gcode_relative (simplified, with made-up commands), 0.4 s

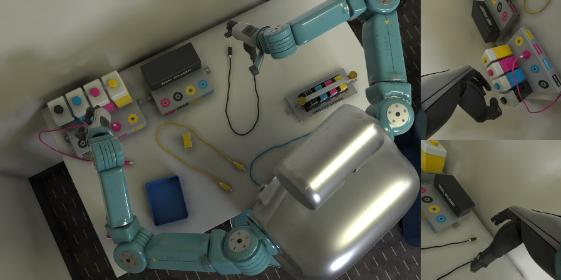R 501 -145 191, 0 0 -100, 100 0 0, 96, tips 15 -12 123, 21 106 124, 4 106 125. L 624 344 227, 62 50 -60, -45 86 26, 11, tips 18 -28 107, 18 -66 108, 6 -43 74. Base. Camera 185 260 1407, 14 -12 -98, -67 -74 0

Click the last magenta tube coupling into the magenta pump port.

T2 G91 G1 X-0.6 Y-0.3 Z4.7 A-1.5 B1.4 C1.5 S11.3
